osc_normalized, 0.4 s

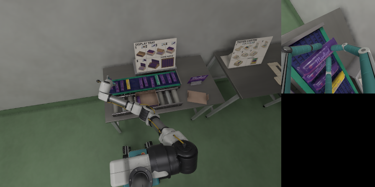R 748 161 86, 65 1 -76, 41 -85 34, 29, tips 0 -24 199, 12 7 197, -20 13 199. Base. Head -10 62. Camera 42 -12 1110, 46 -8 -88, -17 -99 0

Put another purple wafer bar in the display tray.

[-0.269, -0.510, 0.027, -0.172, 0.028, -0.001, 0.88, 0.000, 0.020, -0.012, -0.023, -0.012, -0.012, 0.016, -0.018, -0.013, 0.000, 0.000, 0.000, 0.000, 0.000]
